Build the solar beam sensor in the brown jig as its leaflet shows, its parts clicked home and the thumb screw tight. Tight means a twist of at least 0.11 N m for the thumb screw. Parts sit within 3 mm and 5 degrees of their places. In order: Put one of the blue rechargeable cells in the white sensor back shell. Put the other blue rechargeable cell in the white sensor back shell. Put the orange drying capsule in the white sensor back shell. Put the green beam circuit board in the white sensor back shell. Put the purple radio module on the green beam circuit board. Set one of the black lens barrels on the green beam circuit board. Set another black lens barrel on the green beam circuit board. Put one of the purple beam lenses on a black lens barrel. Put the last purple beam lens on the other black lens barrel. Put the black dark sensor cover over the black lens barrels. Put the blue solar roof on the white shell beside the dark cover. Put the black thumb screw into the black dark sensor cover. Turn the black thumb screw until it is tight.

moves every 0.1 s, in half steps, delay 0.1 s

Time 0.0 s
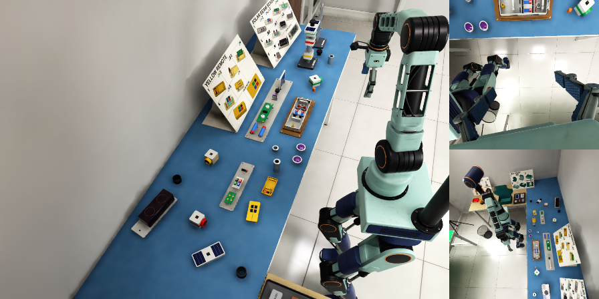C551 R626741518500600500519500598138e615633439

hold
B504498500
B515493500
B529486500
B541480500
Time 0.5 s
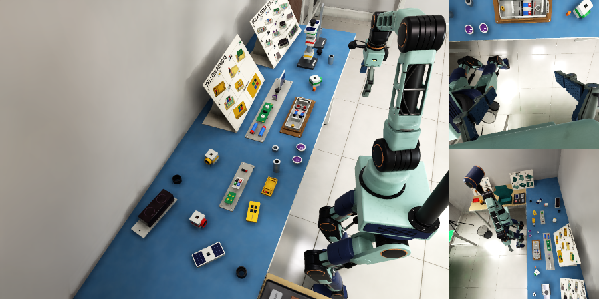C551 R621741522499600500519500598138e610633443

B548476501
B550475501
B547477500
B539481500
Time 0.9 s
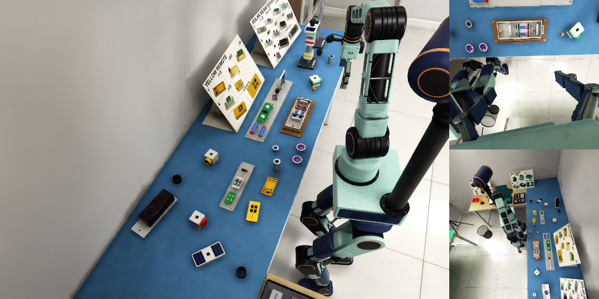C551 R601741536500600500519500598138e591633458

B528487500
B513494500
hold
hold
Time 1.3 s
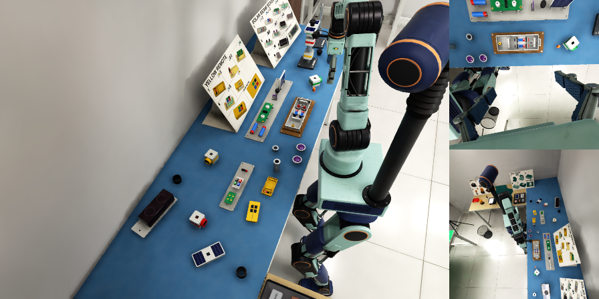C551 R594741541500600499519501598138e584633463

hold
hold
hold
hold
R476510494500502500460
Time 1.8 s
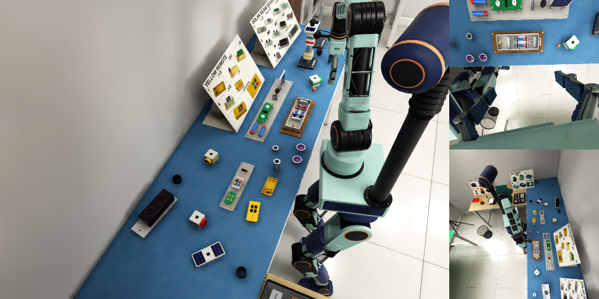C551 R595741541500600500519500598138e584633463

R448522485500504500460
R421534480501506499460
R404542475500508500460
R397544471500510500463
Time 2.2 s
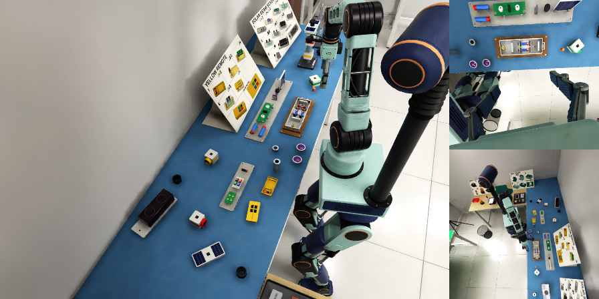C551 R582746538500600500523500597108e580633462

R398544472501510501500
R397546471501508501500
R398546472499508501500
R398550472499508501500
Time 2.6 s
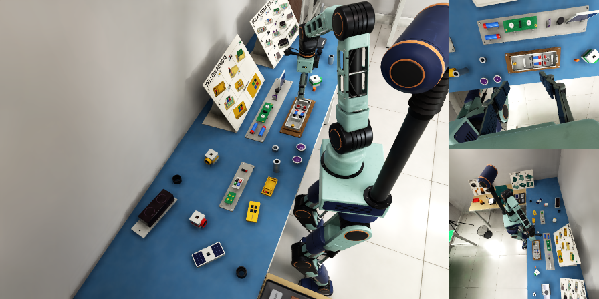C551 R559756532501600500530500596078e573634464

R400554473500508503500
R405562473501510501500
R410568474501510501500
R415576477499508501500
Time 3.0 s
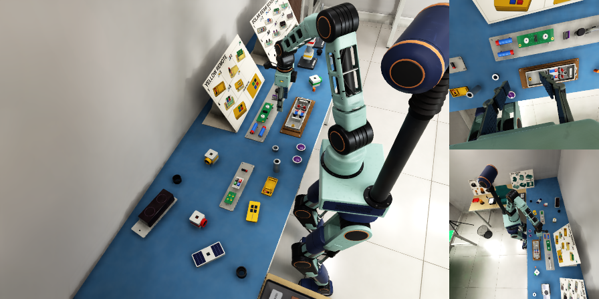C551 R538769526501600500537500593078e562639470

R424580479499508501500
R437578483501506501500
R453566487501504501500
R469550493
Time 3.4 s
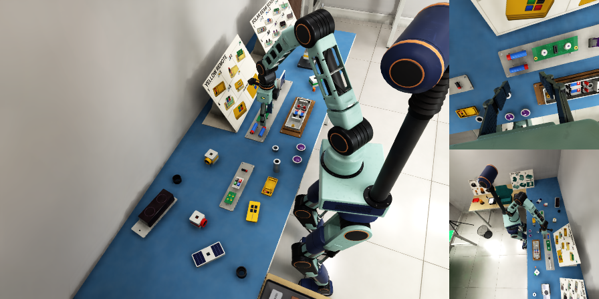C551 R523786522501600500541500591078e550648477

R481534497
R491516498
hold
hold
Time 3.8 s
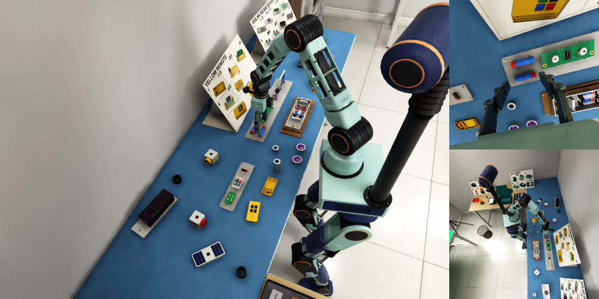C551 R519792521501600500542500591078e547651479

hold
hold
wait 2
R501500499
hold
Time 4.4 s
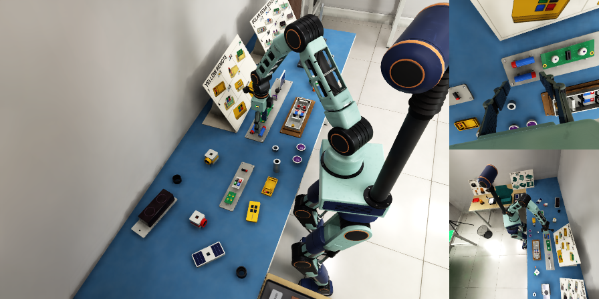C551 R519792521500600500542500591078e547651479

hold
hold
R507522501
R511540502501500501500
R508540500
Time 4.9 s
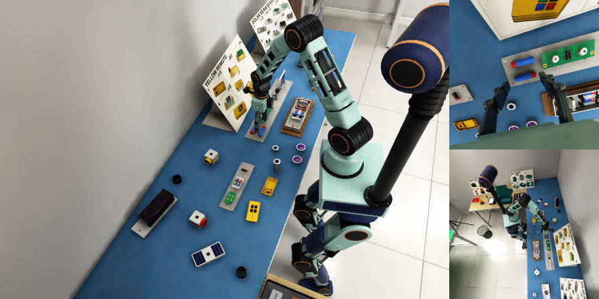C551 R520796521500600500542500591078e546653482

R503526500
R500514500
hold
hold
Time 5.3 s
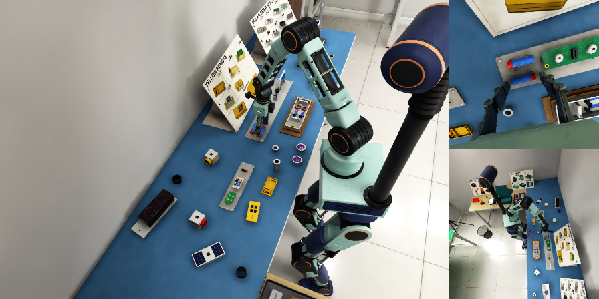C551 R521801521500600500542500591078e545655484

R500500500500500500475
hold
hold
hold
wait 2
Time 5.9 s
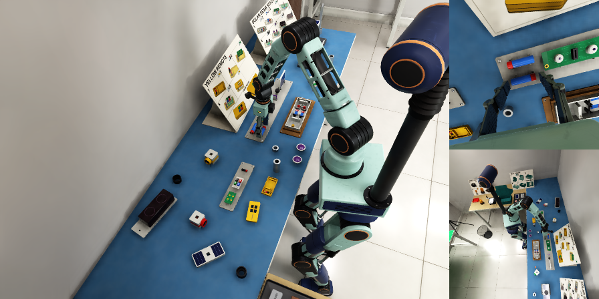C551 R521801521500600500542500591068e545655484

hold
hold
hold
hold
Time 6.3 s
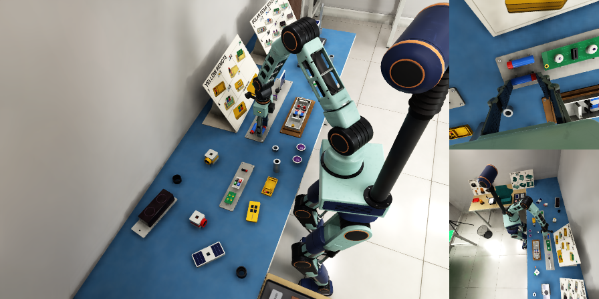C551 R521801521500600500542500591064e545655484

R500488500
R501470501
R515446511
R532432524
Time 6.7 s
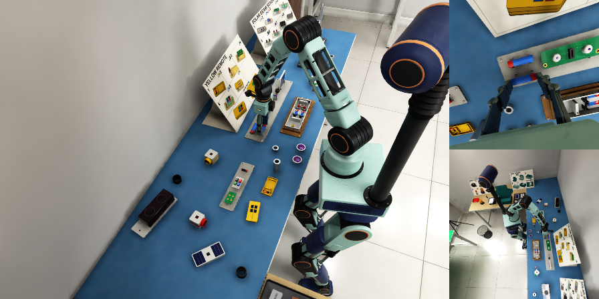C551 R521796522500600501542500591064e547653482

R563450544
R588476561
R597494569
R598500571
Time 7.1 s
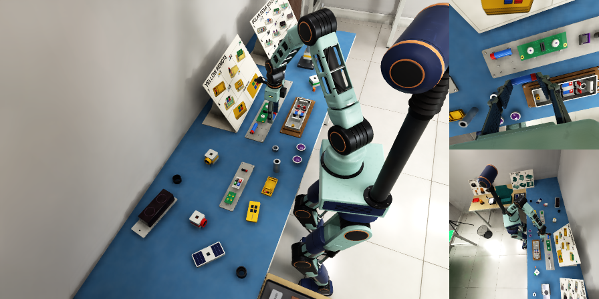C551 R539787534499600500542500591064e560648484

R599500569
R598500568
R586508560
R569516549
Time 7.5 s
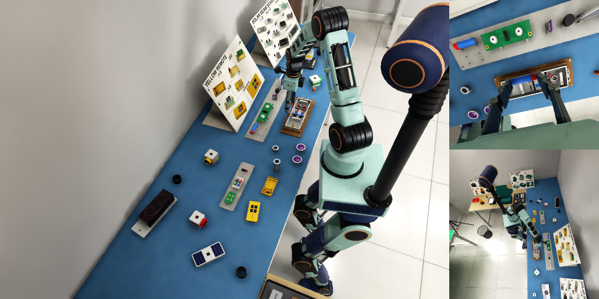C551 R558787547499600500542500591064e569650489

R542524531
R522526515
R507518504
hold
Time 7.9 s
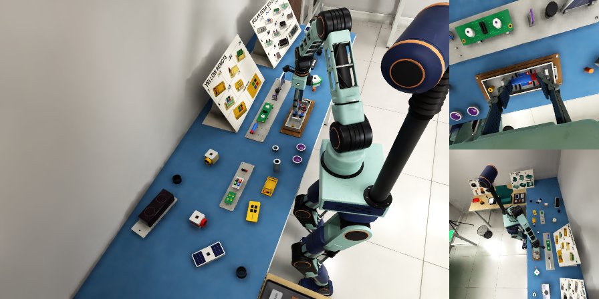C551 R566793552499600500542500591064e574655496

hold
hold
hold
R499508499499502499500
R497516497
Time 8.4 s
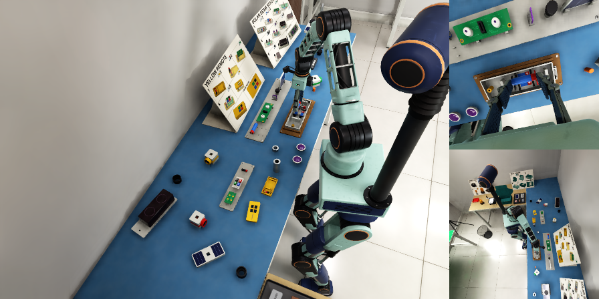C551 R566793552500600500542500591064e573656496

R497518497
R499516499
R500516500
R500518500
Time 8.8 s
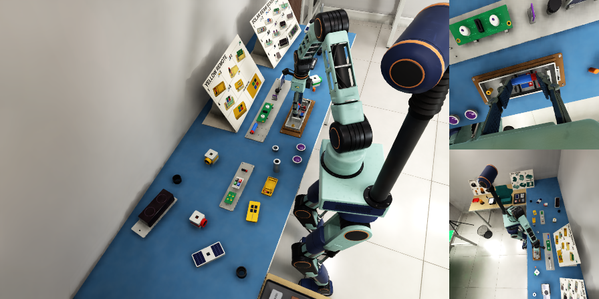C551 R566797552500600500543500590064e572658498

R500514500
R499516499
R499518499
R499516499
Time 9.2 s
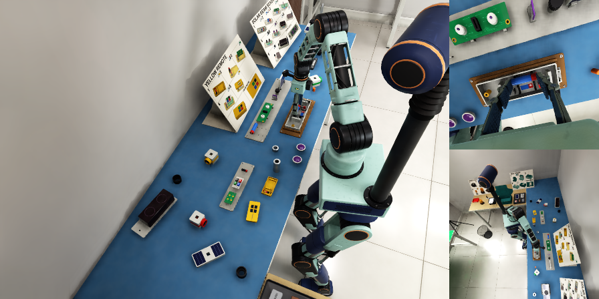C551 R566799552500600500543500590064e572659499

R499514499
hold
hold
R499506499
R499500499
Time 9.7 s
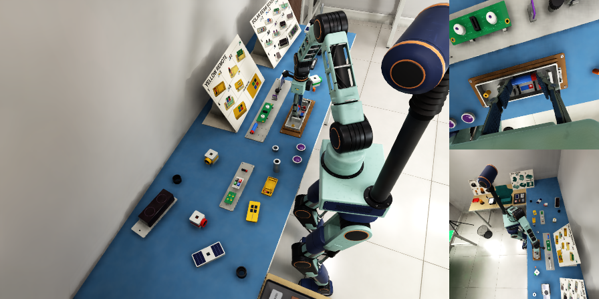C551 R566799552500600500543500590064e573659499

R499498499
R499498499500500500510
R500498500500500500509
hold
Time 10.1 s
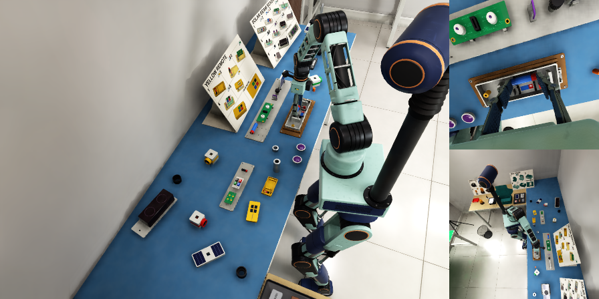C551 R566799552500600500543500590066e572659499

hold
R500498500
R500488500
R494474497500500500505
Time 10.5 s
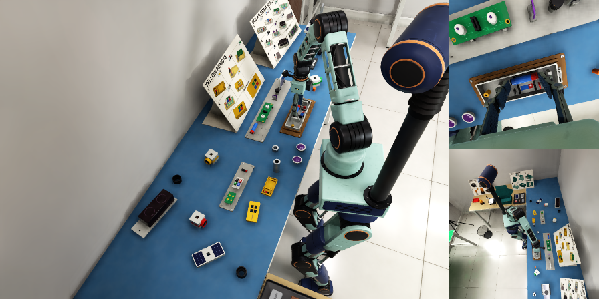C551 R566799552500600500543500590073e572659499

R470464486
R438464473
R410476459
R393492451
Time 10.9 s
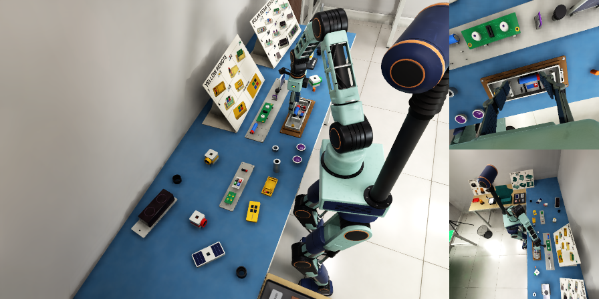C551 R557791548500600500543500590078e566653492

R387500449
R387502449
R387500449
R389500450
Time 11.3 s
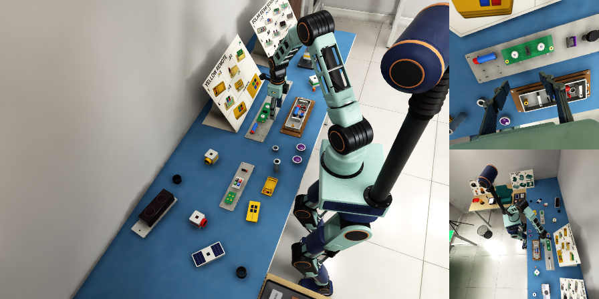C551 R532791537501600500543500590078e553653486

R400504455499498501500
R418508463
R445514474
R470520486
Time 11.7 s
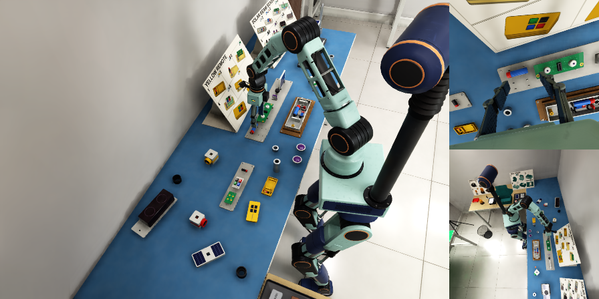C551 R512792528501600500542500591078e543655482

R488514495
hold
R500500500
hold
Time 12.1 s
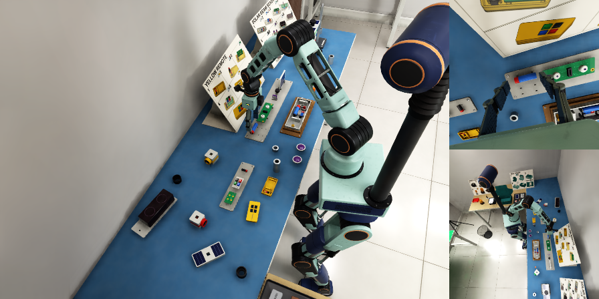C551 R509794527500600500542500591078e542656482

hold
hold
R506512500
R510526498
R510530498
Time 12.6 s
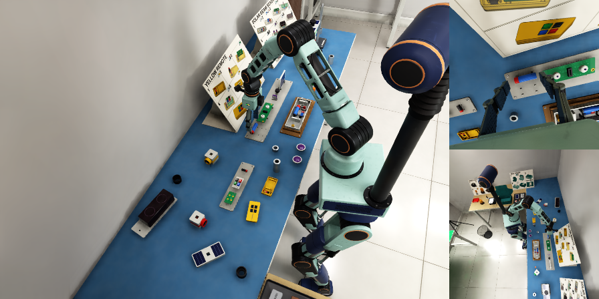C551 R510796527500600499542500591078e542657484

R504524498
R500514500501502501500
hold
hold
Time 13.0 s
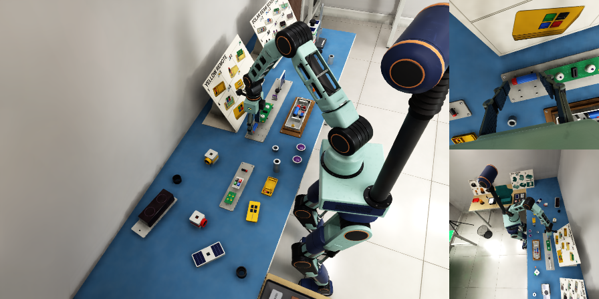C551 R511801527500600500543500590078e541659485

hold
R500500500500500500475
hold
hold
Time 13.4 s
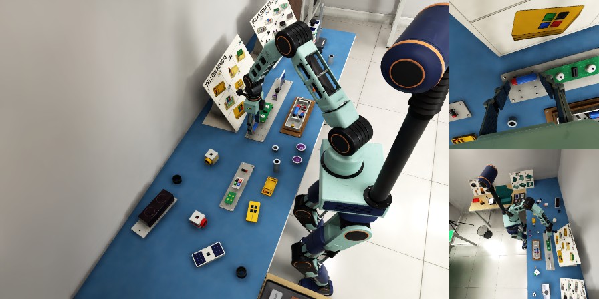C551 R511801527500600500543500590066e541659485

hold
hold
hold
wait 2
R500486500
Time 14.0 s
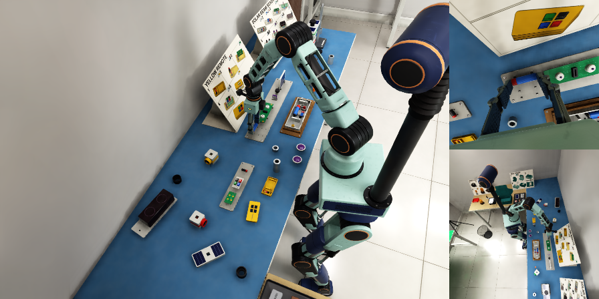C551 R511800527500600500543500590064e541659485

R500472500500502500500
R507454504500520500500
R517446508500542500500
R533454511499564499500
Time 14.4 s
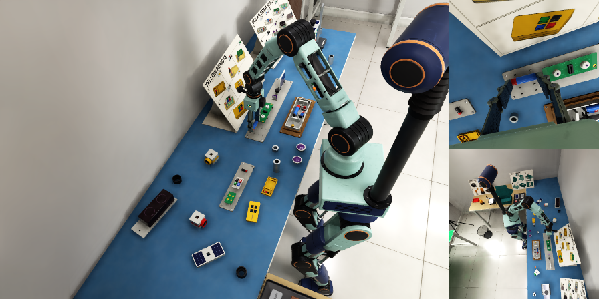C551 R512793527499600500552500585064e543654480

R549468518499580499500
R558482523500586500500
R562492524500586500500
R563500523500586500500
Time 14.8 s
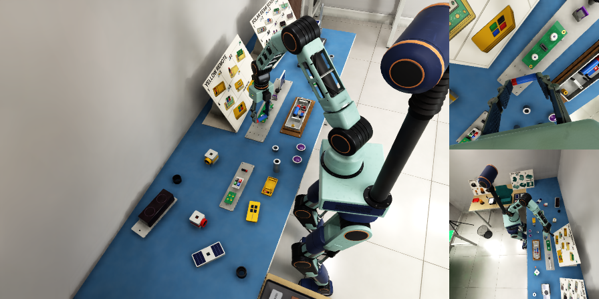C551 R523787531500600500591500541064e545651478

R563502525500586500500
R562500524500586500500
R563500523499586499500
R563500523500586497500
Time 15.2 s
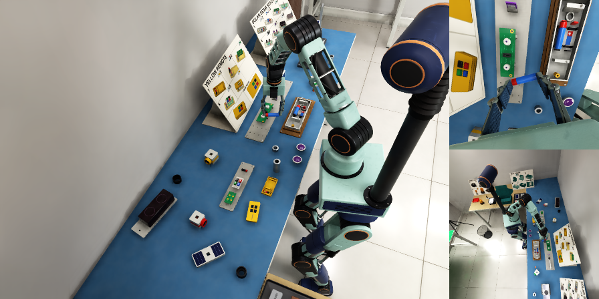C551 R537787536499600500597500475064e546651479

R562500524501586499500
R562500524500584500500
R562500524500584500500
R563500525501586499500
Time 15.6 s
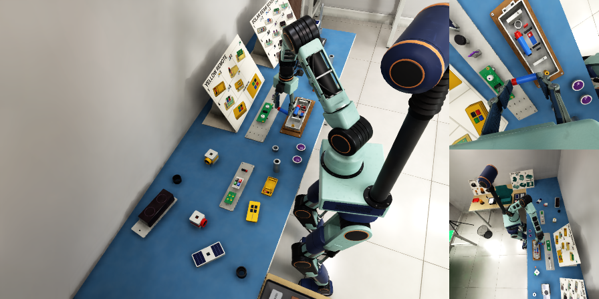C551 R551787541500600500562500421064e545653482

R563500523501588499500
R563502523500586500500
R562504524500584500500
R553512522501576499500
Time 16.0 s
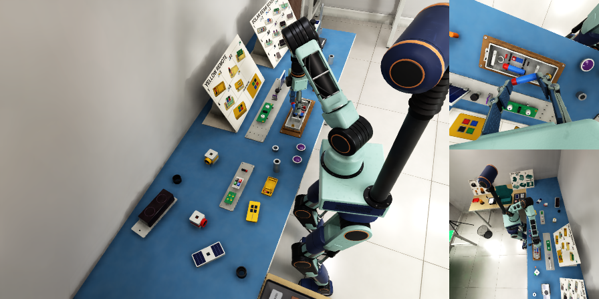C551 R565787546500600499500499400064e545658486

R539518517501562499500
R526522510501542499500
R514522505501524501500
R504514501
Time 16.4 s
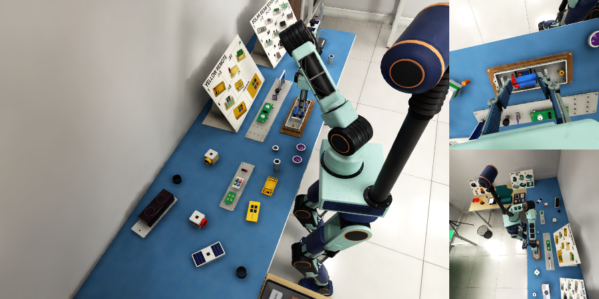C551 R573791549501600500460500408064e544662491

R500504500500502500500
hold
hold
hold
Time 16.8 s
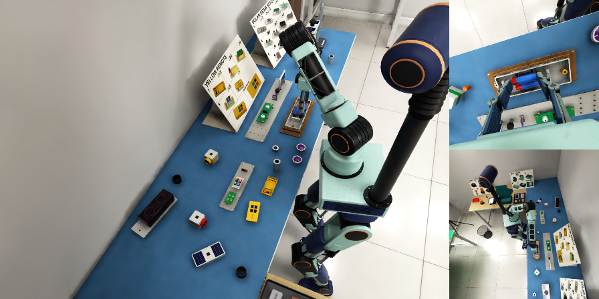C551 R573793549500600500457500409064e544663491

R499508499
R498516496
R498518496
R499516499
R500516500
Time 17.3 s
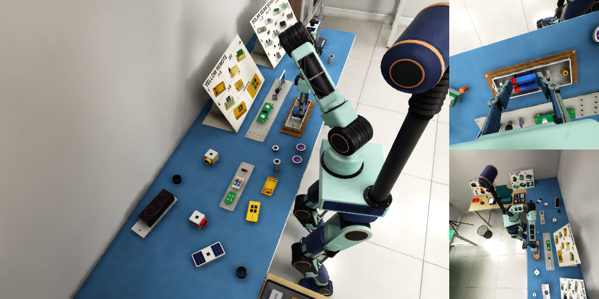C551 R572796549500600500458500409064e544665492

R500516500
R500514500
R500516500
R500518500
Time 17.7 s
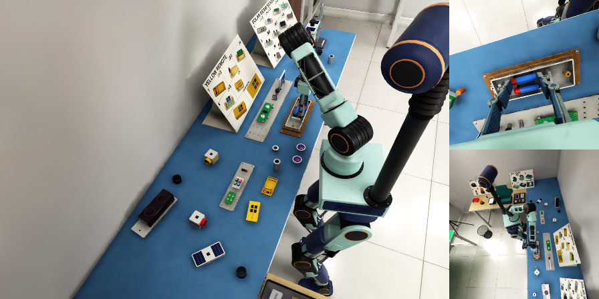C551 R572798549500600500458500409064e544666494

R501516499
hold
hold
R501506499
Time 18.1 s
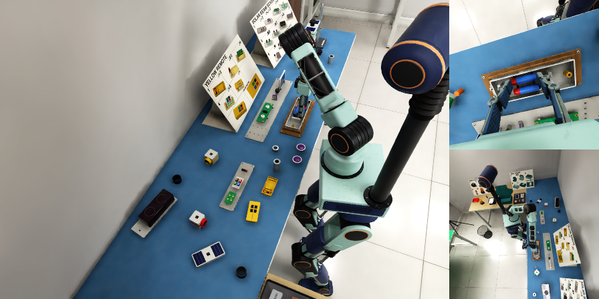C551 R572799549500600500458500409064e544666494

R501500499
R501498499
R500498500500500500510
R500498500500500500509
